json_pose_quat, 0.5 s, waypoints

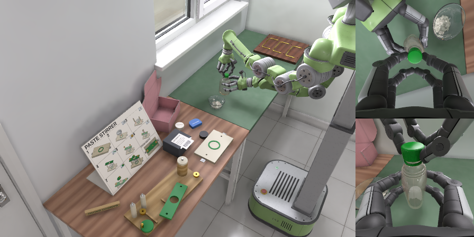R 600 -42 101, 93 16 -34, 17 -99 0, 40, tips 18 -28 146, 18 28 146, -18 28 146, -18 -28 146. L 618 -49 173, 0 1 -100, 45 89 0, 24, tips 18 20 147, 18 -20 146, -18 -6 143, -18 7 143. Base. Camera -59 1509 1275, 41 -62 -67, -83 -56 0
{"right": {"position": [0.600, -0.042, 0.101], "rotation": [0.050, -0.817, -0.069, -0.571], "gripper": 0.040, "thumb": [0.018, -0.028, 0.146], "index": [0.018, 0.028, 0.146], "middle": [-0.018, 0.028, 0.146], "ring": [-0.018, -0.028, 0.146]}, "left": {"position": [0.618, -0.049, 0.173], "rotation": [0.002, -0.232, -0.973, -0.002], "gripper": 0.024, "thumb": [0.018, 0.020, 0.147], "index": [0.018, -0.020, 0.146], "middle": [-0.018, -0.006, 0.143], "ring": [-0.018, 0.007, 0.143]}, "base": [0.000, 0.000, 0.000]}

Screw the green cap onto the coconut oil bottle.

{"right": {"position": [0.601, -0.042, 0.101], "rotation": [0.050, -0.818, -0.069, -0.569], "gripper": 0.025, "thumb": [0.018, 0.001, 0.135], "index": [0.018, -0.012, 0.128], "middle": [-0.018, -0.012, 0.128], "ring": [-0.018, 0.011, 0.128]}, "left": {"position": [0.601, -0.057, 0.172], "rotation": [0.001, -0.748, -0.664, -0.003], "gripper": 0.009, "thumb": [0.019, 0.009, 0.143], "index": [0.016, -0.003, 0.141], "middle": [-0.018, -0.004, 0.141], "ring": [-0.018, 0.004, 0.141]}}
